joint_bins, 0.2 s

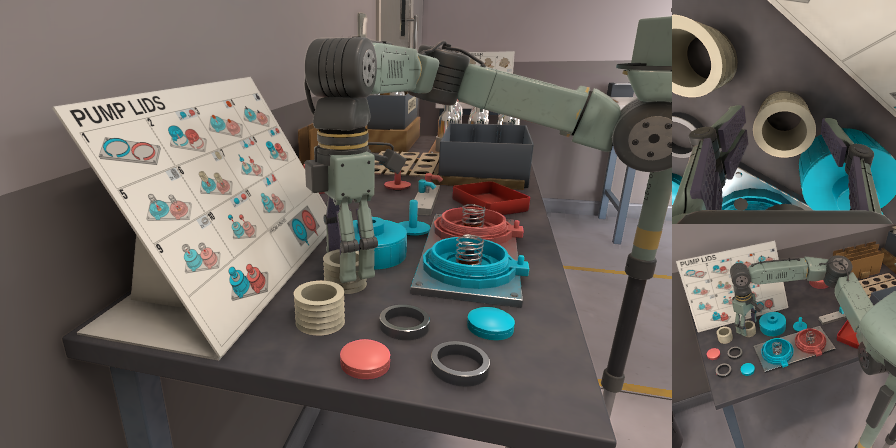R joints 26 104 -86 92 104 -94 46, 724 198 43, 0 0 -100, 38 -93 0, 76. Torso joints 570. Base. Camera 712 797 315, 4 -94 -35, -100 -3 -2

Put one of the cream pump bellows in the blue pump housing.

128 128 128 128 128 128 128 119 128 128 128 128
